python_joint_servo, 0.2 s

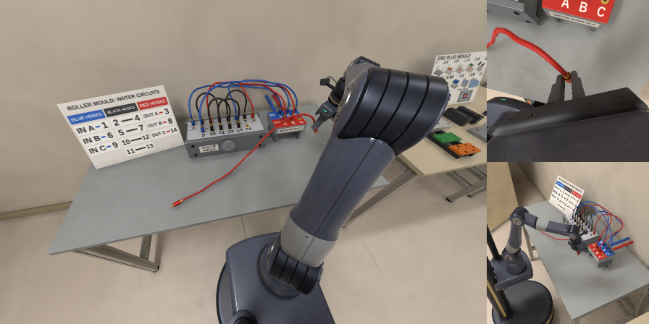R joints 38 27 70 14 78 -71, 479 -259 1012, 22 13 -97, 51 -86 0, 15. Torso joints 404. Base. Head -11 50. Camera 16 137 1425, 62 -13 -77, -20 -98 0
arm.servo_j([0.661, 0.472, 1.215, 0.244, 1.367, -1.232])
arm.gripper.move(0.015)
torso.move(0.404)
base.move(0.000, 0.000, 0.000)
head.move(-0.199, 0.881)

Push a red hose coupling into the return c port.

arm.servo_j([0.691, 0.507, 1.167, 0.344, 1.305, -1.166])
arm.gripper.move(0.000)
